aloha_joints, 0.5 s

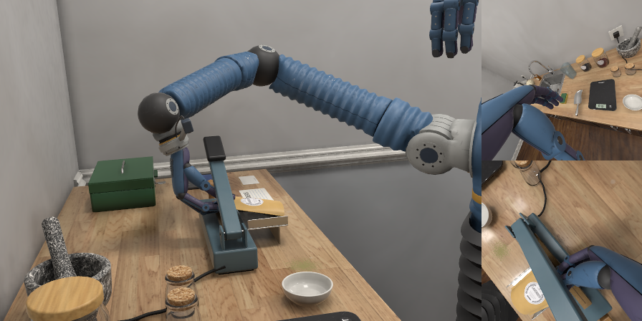R joints -5 116 9 96 136 -87 46, 556 -557 1004, -58 62 -53, 50 -24 -83, 0, tips 15 35 144, 24 50 143, 6 47 142, -10 45 138. L joints 142 18 -86 91 96 -95 73, 626 -91 1320, 0 0 -100, -100 0 0, 116, tips 15 27 139, 23 -111 142, 6 -111 142, -11 -111 137. Torso joints 219. Camera 1367 67 1346, -79 -57 -24, -57 82 -5
[2.486, 0.320, -1.509, 1.594, 1.669, -1.659, 1.282, 1.00, 0.015, 0.027, 0.139, 0.023, -0.111, 0.142, 0.006, -0.111, 0.142, -0.011, -0.111, 0.137, -0.093, 2.019, 0.158, 1.670, 2.373, -1.524, 0.800, 0.00, 0.015, 0.035, 0.144, 0.024, 0.050, 0.143, 0.006, 0.047, 0.142, -0.010, 0.045, 0.138, 0.219]

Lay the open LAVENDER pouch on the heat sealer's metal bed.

[2.486, 0.321, -1.509, 1.595, 1.669, -1.659, 1.282, 1.00, 0.015, 0.027, 0.139, 0.023, -0.111, 0.142, 0.006, -0.111, 0.142, -0.011, -0.111, 0.137, -0.088, 2.017, 0.156, 1.675, 2.371, -1.524, 0.803, 0.04, 0.015, 0.030, 0.144, 0.024, 0.053, 0.142, 0.006, 0.050, 0.142, -0.010, 0.048, 0.138, 0.219]
